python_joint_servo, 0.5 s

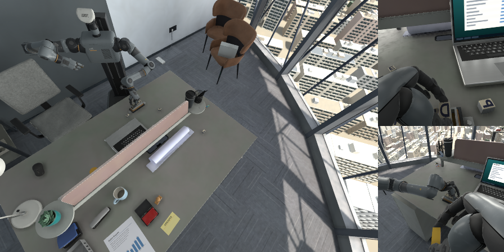R joints 60 88 -22 123 144 -80 20, 372 -121 381, -57 24 -79, 56 82 -15, 11, tips 17 27 123, 25 65 125, 6 45 64, -14 43 57. L joints 14 48 -31 121 13 -83 110, 575 231 72, 32 -35 -88, -61 -79 10, 11, tips 16 -27 124, 25 -65 125, 6 -45 64, -14 -42 56. Torso joints 565. Base. Camera 1590 454 1358, -48 18 -86, 19 98 10
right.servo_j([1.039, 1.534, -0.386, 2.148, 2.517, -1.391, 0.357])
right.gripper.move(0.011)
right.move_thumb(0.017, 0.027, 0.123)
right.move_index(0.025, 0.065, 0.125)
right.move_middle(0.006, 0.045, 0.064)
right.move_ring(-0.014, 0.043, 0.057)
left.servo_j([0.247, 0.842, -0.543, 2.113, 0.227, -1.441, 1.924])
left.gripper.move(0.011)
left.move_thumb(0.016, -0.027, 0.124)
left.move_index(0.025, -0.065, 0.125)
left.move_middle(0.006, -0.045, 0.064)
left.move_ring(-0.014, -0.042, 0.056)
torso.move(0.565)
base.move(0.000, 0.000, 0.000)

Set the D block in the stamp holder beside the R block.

right.servo_j([1.038, 1.534, -0.385, 2.148, 2.518, -1.391, 0.357])
right.gripper.move(0.000)
right.move_thumb(0.020, 0.043, 0.119)
right.move_index(0.024, 0.049, 0.120)
right.move_ring(-0.013, 0.043, 0.057)
left.servo_j([0.226, 0.837, -0.554, 2.109, 0.203, -1.420, 1.932])
left.gripper.move(0.000)
left.move_thumb(0.020, -0.043, 0.120)
left.move_index(0.024, -0.049, 0.120)
left.move_ring(-0.013, -0.043, 0.056)
